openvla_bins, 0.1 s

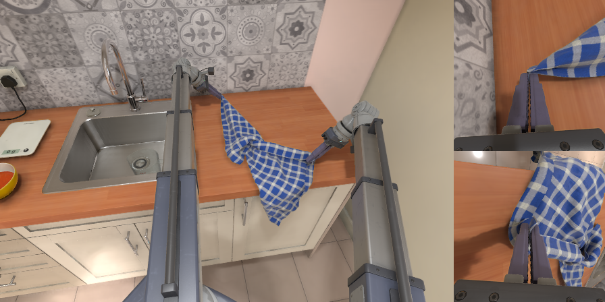R 311 31 903, -51 63 58, -85 -26 -46, 3. L -37 -263 1152, 60 31 74, 9 89 -44, 2. Camera 1611, 0 -70 -72

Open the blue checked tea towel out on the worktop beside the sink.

128 128 128 128 128 128 0 128 128 128 128 128 128 1
